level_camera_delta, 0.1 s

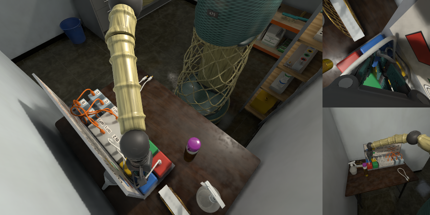R -97 683 104, -1 98 -19, -100 0 9, 15. Base. Camera 801, -3 86 51, 100 4 0

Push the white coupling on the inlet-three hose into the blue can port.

R498514500499500500493 B500500500
